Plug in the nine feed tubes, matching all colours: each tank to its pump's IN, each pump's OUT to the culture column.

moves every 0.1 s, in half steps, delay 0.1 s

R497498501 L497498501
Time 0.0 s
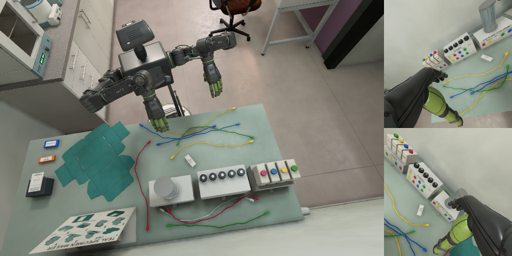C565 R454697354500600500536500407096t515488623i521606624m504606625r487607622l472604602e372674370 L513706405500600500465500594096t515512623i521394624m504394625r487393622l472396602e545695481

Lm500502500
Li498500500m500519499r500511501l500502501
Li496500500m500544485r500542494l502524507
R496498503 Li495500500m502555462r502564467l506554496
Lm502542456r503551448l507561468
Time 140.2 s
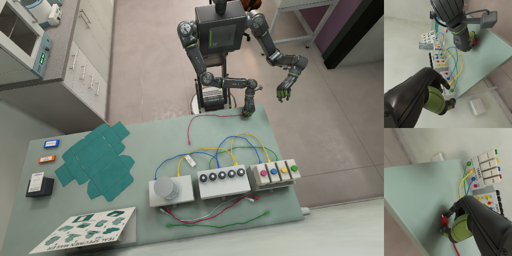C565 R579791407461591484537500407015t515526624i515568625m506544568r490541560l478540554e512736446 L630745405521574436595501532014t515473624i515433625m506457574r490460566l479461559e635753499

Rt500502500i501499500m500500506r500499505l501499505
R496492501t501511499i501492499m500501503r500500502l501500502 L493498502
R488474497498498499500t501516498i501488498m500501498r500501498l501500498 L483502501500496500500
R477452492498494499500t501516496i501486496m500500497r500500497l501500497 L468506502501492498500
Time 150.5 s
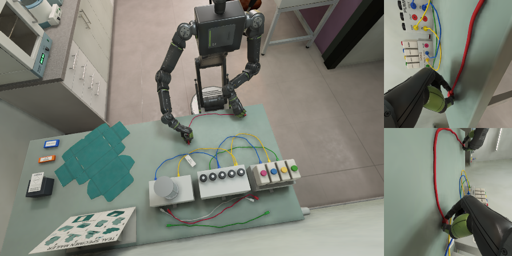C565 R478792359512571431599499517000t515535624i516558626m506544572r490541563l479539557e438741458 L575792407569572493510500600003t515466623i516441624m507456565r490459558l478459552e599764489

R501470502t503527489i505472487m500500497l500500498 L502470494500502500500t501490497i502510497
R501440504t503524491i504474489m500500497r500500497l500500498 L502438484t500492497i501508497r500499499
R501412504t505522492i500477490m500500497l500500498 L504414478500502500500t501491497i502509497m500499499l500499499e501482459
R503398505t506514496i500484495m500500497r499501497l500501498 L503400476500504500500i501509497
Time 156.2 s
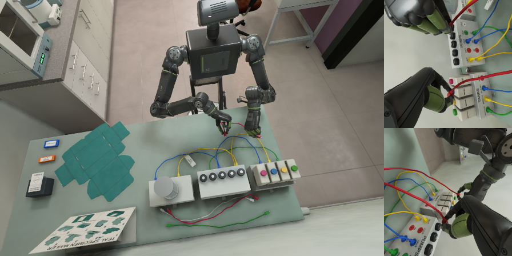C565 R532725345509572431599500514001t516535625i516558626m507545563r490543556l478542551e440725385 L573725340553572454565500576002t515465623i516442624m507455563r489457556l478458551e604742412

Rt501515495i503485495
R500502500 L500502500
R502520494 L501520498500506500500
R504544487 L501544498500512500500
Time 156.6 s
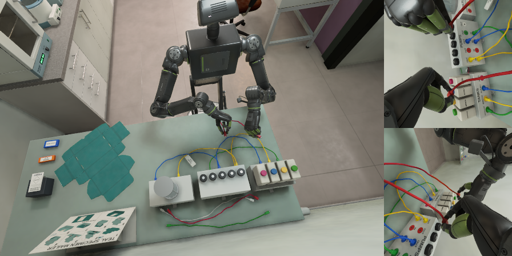C565 R532726345509572431599500514001t515535625i517558627m507545563r490543556l478542551e440725386 L573725340552572454566501575002t515465623i516442624m507455563r489457556l478458551e604742412

R503566480 L502566494500520500500
R505582474 L502582492500530500500
R506590471e497534524 L505590491500534500500t502490497i502510496
R507590469t503516495i502483494e500530521 L505592489500536500500
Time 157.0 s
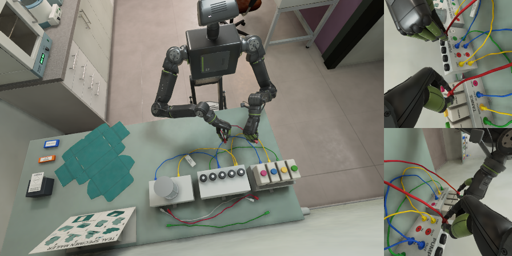C565 R533739340509572432599501514001t515535625i517558627m507545563r490543556l478542551e440732390 L572739338545572447576500565002t515465623i516442624m507455563r489457556l478458551e609748422

R505590466e507530521 L504590487500536500500i502510497
R506590464t503515495i501484494e512528518 L505590483502536501500t502487496i502512496
R507588460499502498500t503516495i502483494e518522511 L505590481502536501500t502485495i502515494
R505586458t503519493i503481492 L504588478500536500500t502482494i503518493
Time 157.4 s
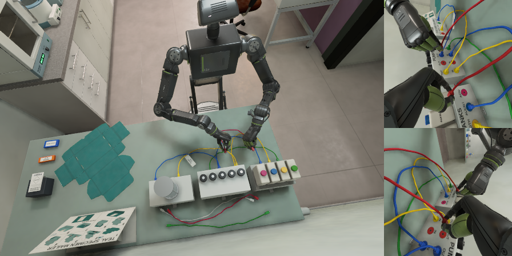C565 R535760332509572432599501514001t515535625i516558627m507545563r490543556l478542551e441739394 L573759334530572437591500542002t515465623i517442624m507455563r489457556l478458551e617750432

R505576458t503521492i504478491 L506578472499534502500t502480492i503520491
R505562458t503524490i503476489 L507564469499530502500t503478491i504522490
R505544460t504526489i503474488 L507544469500520500500
R504526462t504529487i505472487 L504526470500512500500
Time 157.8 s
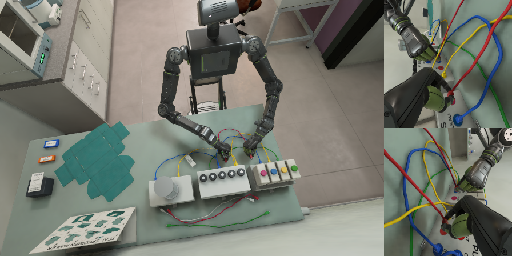C565 R536779321509572431599500513000t515536625i516557626m507545563r490543556l478542551e447742395 L574779326512572432599500517001t515465623i516443624m507455563r489457556l478458551e620747432

R503510476t504526489i505474488 L501510482t503484494i503516493r500500499
Rt503518494i503481493r500500499 L497500495t502492498i502508497
Rt503514496i502485495
Rt503514495
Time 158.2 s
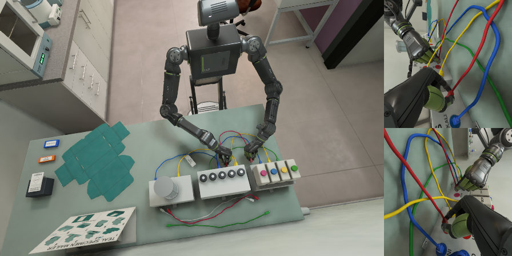C565 R537782317509572431599500513000t516536625i516557626m507545563r490543556l478542551e451741393 L574781322509572431599500514001t515465623i516442624m507455563r490457556l478458551e618746428

hold
Rt502515495 Lt501490497i500509497
R498498501 L498498501
L496498501
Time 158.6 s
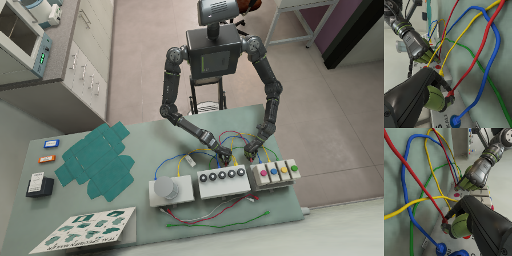C565 R537781317509572431599500513001t516535625i516558627m507545563r490543556l478542551e450741393 L574781323509572431599500514002t515466624i516442624m507455563r490457556l478458551e618746428

hold
hold
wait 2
R499498496500496500500 L499498496502498501500
R499500489498490499500 L501498490506496500500
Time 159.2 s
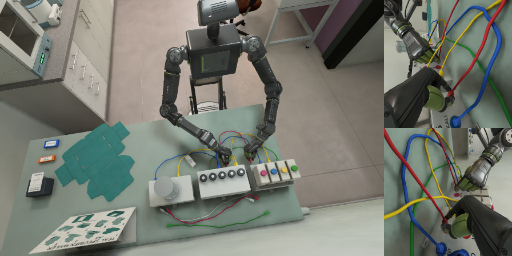C565 R537781317509572431599500513001t516535625i516558627m507545563r490543556l478542551e450741393 L574781323509572431599500514002t515465624i516442624m507455563r490457556l478458551e618746428

R499498487498490499500 L501498488506494500500
R499500489500492500500 L499496487504494501500
R501498490 L500496492
R500496492e507490489 L502496492
